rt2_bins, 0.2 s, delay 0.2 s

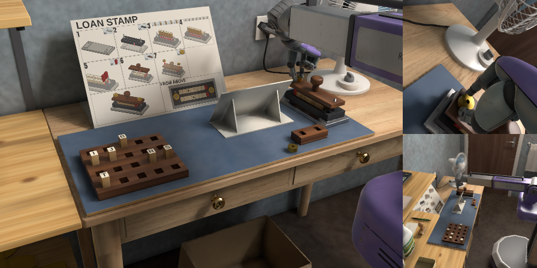R 785 -158 93, 0 0 -100, 26 -97 0, 2, tips 13 32 122, 16 65 123, 7 33 70, -8 29 64, -17 31 56. Base. Camera -188 558 566, 80 -33 -50, -38 -93 1

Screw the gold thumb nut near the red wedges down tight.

0 129 128 128 127 128 122 255 128 128 128 128 128 128 128 128 128 128 128 128 128 128 128 128 128 128
